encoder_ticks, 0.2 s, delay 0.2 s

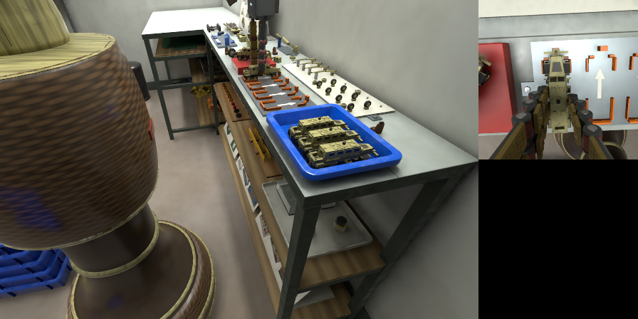R joints -23 22 33 95 0 29 24, 526 209 836, 0 0 -100, -1 -100 0, 26. Torso joints 223. Base. Camera 303 -500 1052, 16 77 -62, 97 -23 -4
1788,2302,2421,3131,2043,2383,2318,26,223,0,0,2048

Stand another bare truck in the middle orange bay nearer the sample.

1788,2296,2419,3135,2043,2388,2317,37,223,0,0,2048
